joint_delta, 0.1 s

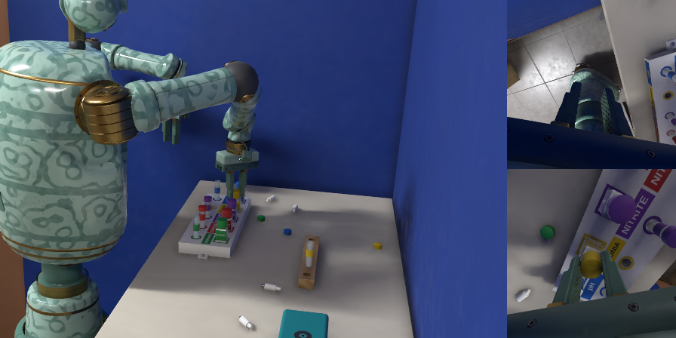R joints 107 -2 -130 76 134 -65 173, 487 9 80, 0 1 -100, -100 -1 0, 25. L joints 97 60 -94 121 123 -107 -65, 399 262 176, 0 1 -100, 35 -94 -1, 28. Torso joints 373. Base. Camera -371 -1536 731, 48 82 -31, 87 -49 5

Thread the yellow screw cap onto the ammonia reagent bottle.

R499500501501499498498475 L500500500500500500501500 B500500500
